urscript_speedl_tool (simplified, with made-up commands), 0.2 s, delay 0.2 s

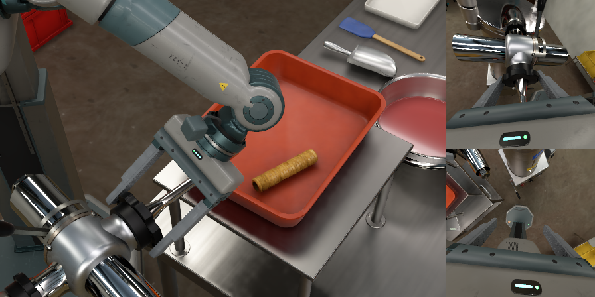R -519 577 724, 0 100 0, -99 0 -11, 128. L -142 797 537, -68 67 -31, -64 -33 69, 91. Camera 944, -1 76 65, 100 2 0

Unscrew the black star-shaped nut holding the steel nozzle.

right: speedl(in_tool([0.000, 0.000, 0.000, 0.00, 0.00, 0.00]), a=5)
right: rq_move(0)
left: speedl(in_tool([-0.003, 0.003, 0.000, -0.52, 0.01, -0.54]), a=5)
left: rq_move(93)
